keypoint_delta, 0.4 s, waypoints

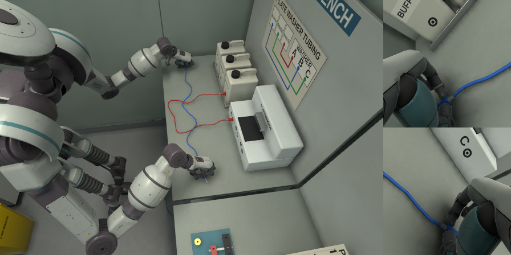R 53 1041 413, 12 95 -29, 95 -3 30, 0, tips 24 44 132, 29 72 135, 9 54 86. L -54 1038 1218, -1 95 30, -99 3 -16, 0, tips 24 -43 132, 27 -72 135, 9 -54 83. Base. Camera 1894, -1 83 56, 100 1 0

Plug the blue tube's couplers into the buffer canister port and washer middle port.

R507460518500498493507499499t502505498i500494496m500500493 L511464492502497510503498504t501495498i501507497m500499496 B500500500
